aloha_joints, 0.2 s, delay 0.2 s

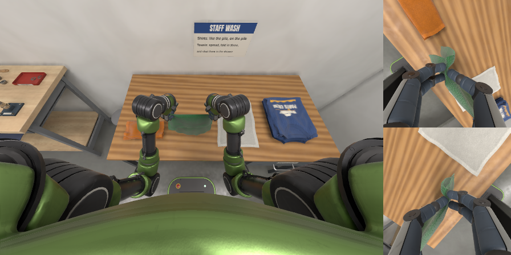R joints -17 4 144 9 -96 164, 455 -99 1113, 24 0 -97, -79 -57 -19, 0, tips 0 -7 142, 12 8 144, -12 9 144. L joints -16 3 144 9 -96 164, 455 102 1113, 24 0 -97, 80 -57 20, 2, tips 0 9 142, 12 -10 144, -12 -10 144. Torso joints 678. Base. Head 0 63. Camera 96 0 1663, 45 0 -89, 0 -100 0
[-0.286, 0.057, 2.520, 0.162, -1.679, 2.861, 0.02, 0.000, 0.009, 0.142, 0.012, -0.010, 0.144, -0.012, -0.010, 0.144, -0.295, 0.063, 2.515, 0.156, -1.682, 2.864, 0.00, 0.000, -0.007, 0.142, 0.012, 0.008, 0.144, -0.012, 0.009, 0.144, 0.678, 0.000, 0.000, 0.000, -0.002, 1.099]

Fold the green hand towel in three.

[-0.262, 0.103, 2.418, 0.167, -1.643, 2.858, 0.00, 0.000, -0.008, 0.133, 0.012, 0.003, 0.138, -0.012, 0.003, 0.138, -0.273, 0.105, 2.415, 0.157, -1.642, 2.863, 0.00, 0.000, 0.010, 0.133, 0.012, -0.005, 0.138, -0.012, -0.005, 0.138, 0.678, 0.000, 0.000, 0.000, -0.002, 1.099]
